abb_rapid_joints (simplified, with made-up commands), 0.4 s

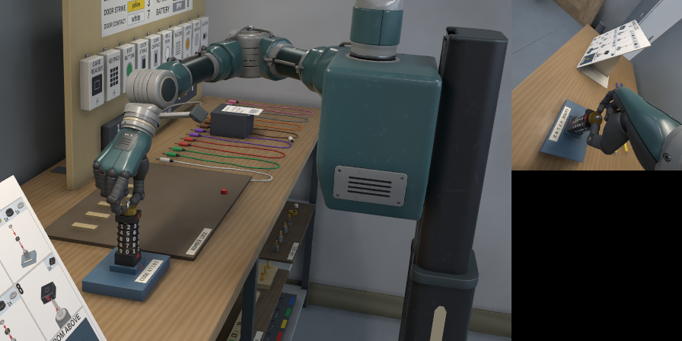R joints 89 44 -96 117 93 -47 -12, 437 15 130, 2 1 -100, 14 99 1, 11, tips 17 29 107, 17 66 108, 7 44 68, -10 40 60, -21 40 54. Torso joints 659. Base. Camera 16 1088 605, 17 -93 -32, -98 -21 6
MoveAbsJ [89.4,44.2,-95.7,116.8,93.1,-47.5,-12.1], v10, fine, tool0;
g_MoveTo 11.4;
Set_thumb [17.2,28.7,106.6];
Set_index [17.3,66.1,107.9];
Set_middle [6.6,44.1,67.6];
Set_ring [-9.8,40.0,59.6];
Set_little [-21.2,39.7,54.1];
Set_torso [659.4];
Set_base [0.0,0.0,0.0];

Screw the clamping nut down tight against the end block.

MoveAbsJ [89.4,42.9,-96.7,127.9,57.5,-57.8,49.5], v150, fine, tool0;
g_MoveTo 0.0;
Set_thumb [20.3,52.4,93.5];
Set_index [22.4,43.8,94.4];
Set_middle [6.6,44.1,64.1];
Set_ring [-9.8,41.2,57.1];
Set_little [-21.3,40.8,51.8];
Set_base [-0.1,-0.1,0.0];
